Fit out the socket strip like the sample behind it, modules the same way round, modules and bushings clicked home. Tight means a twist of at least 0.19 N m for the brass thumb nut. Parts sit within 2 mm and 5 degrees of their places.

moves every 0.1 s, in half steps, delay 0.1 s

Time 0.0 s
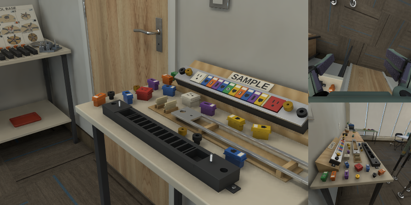C524 R373581463500600500418500557120e308538403

hold
B503501498
B510504494
B521508489
B531512483
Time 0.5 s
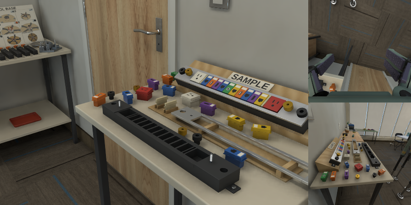C524 R377581467500600500419500559120e310538408

B541515478
B549519473
B556521470
B560522467
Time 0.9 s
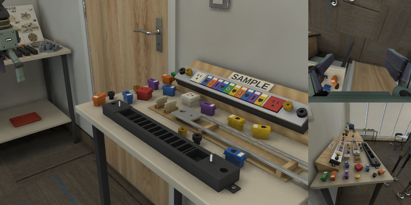C524 R394581484500600500424500564120e323538431

B563523466
B565523464
B566524464
B562522466
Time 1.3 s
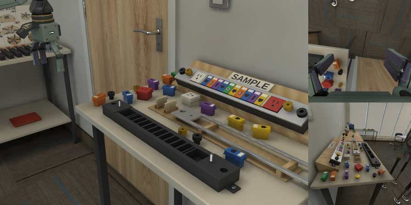C524 R419581506500600500431500572120e344538460

B560522468
B552519471
B546517474
B537514480
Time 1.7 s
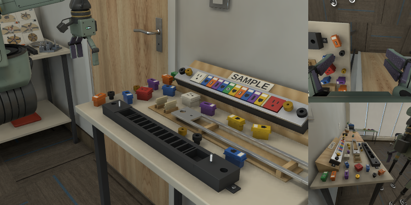C524 R443581522500600500437500578120e364538483

B528511485
B517507491
hold
hold
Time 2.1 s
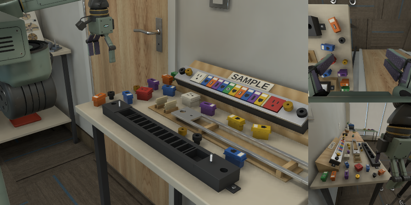C524 R452581528500600500440500580120e371538491

hold
hold
hold
hold
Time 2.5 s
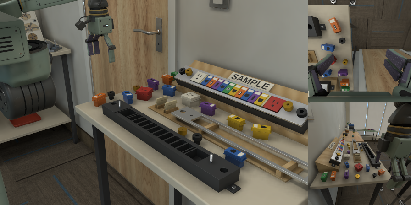C524 R451581527500600500439500580120e371538490

hold
R506492491
R514486479
R526486460
R539492441e515482501
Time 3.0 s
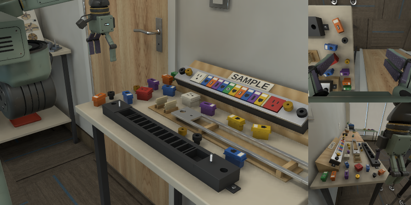C524 R454579523500600500439500579120e372536491

R550498420e521494512
R560500406e532506526
R563500401e542498526
R566500398e553498530
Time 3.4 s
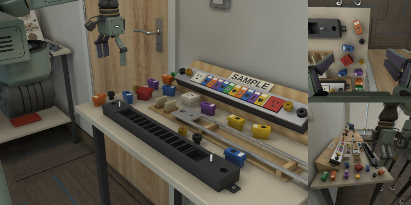C524 R464579507500600501439499580120e376535493

R564500396e562502534
R566500396e569488528
R563500401e578490529
R565502400e590496530
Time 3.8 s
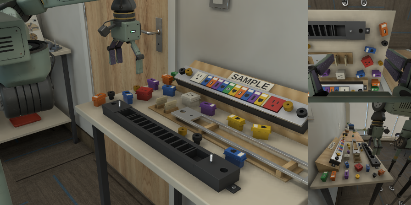C524 R478579486500600501439499579120e388534499

R555506415e585504527
R544510429e579514524
R532512450e557516519
R520516469
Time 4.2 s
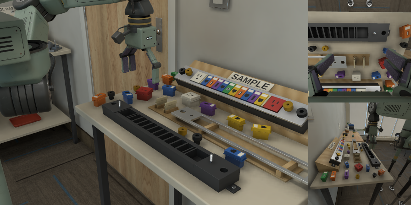C524 R490581468500600501439499580120e409534506

R510512488
R503506495
R500502500
hold
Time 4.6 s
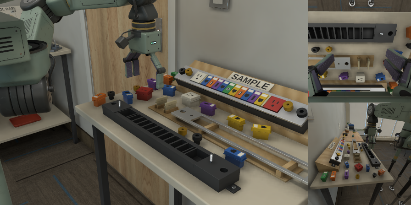C524 R491582467500600500439500580120e411535506

hold
hold
R503500505500512500460
R507500513500526500460
R515500521500548500460
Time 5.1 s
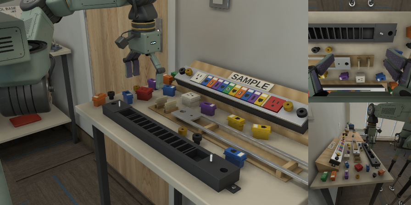C524 R491582467500600500444500583116e411537507

R521500530500568500460e522540518
R525500540500590500460e524542517
R528502547500604500460e519526510
R531508551502610500467e509504502
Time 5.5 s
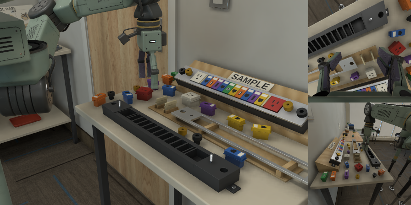C524 R495582473500600500485500599087e415543510

R531516551502612500500e503490497
R526532546502600500500e504504501
R522546538502584500500e508528509
R516544525500558500500e508536510
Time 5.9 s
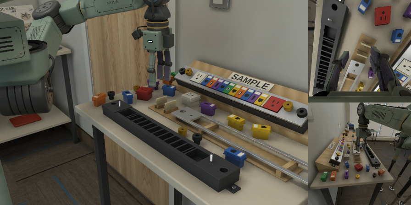C524 R501586483500600500558500581054e417544510

R510532516500538500500
R504514507502518498500
hold
R500500500
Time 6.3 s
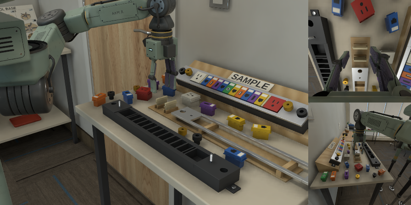C524 R503593487500600500580500560054e418550512

hold
R500502500
R500508500
R502516502
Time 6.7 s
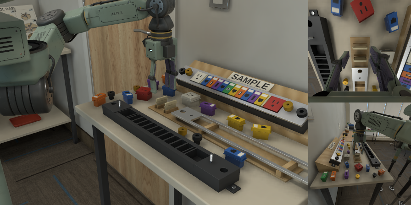C524 R503593487500600500580499560054e418551512

R502526502
R500530500500498500500
R500530500
R500524500
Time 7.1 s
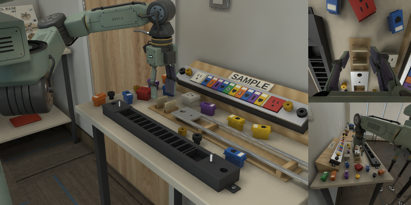C524 R503598488500600500580500561054e418553513

R500516500
R500508500500500500479
R500504500
hold
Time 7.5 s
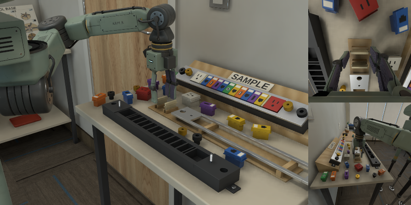C524 R503601488500600500579500561047e418555513

hold
hold
hold
hold
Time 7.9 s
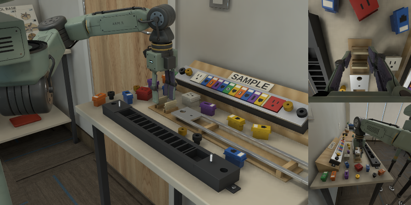C524 R503602488500600500579500561044e418555513

hold
R500498500
R500488500
R500476500e501480496
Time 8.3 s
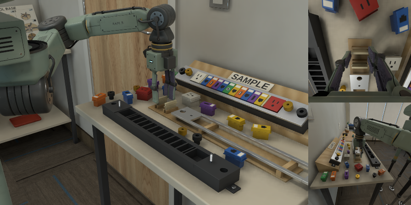C524 R503601488500600500579500561043e418555513

R498458498
R494446491
R480458474
R464476455e481484496
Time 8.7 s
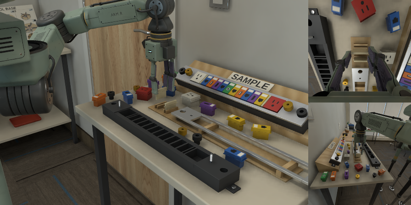C524 R502592485501600500579499561043e417550512

R444490430e468484494
R430496411e466486493
R428502409e468492494
R435502418e474490495
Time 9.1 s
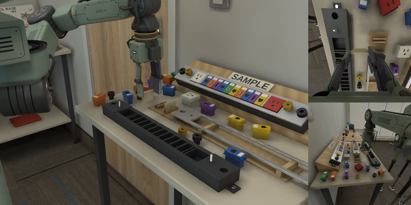C524 R489590469501600501579498561043e410547510

R453506441
R470510463
R486510483
R496506493
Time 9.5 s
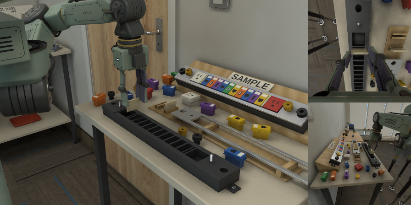C524 R482592460500600501579499561043e408546510

hold
hold
hold
R500506502
R500512502
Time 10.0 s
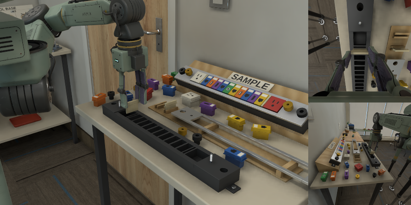C524 R482592459500600500579500561043e408547510

R500514502
R500512500
R500512500
R500512500
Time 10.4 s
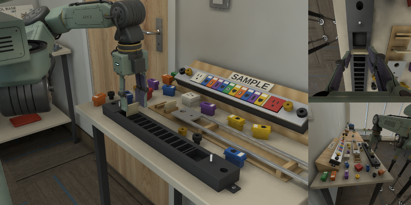C524 R482595460500600500579500561043e408548510

R500514500
R500518500
R500520500
R500520500
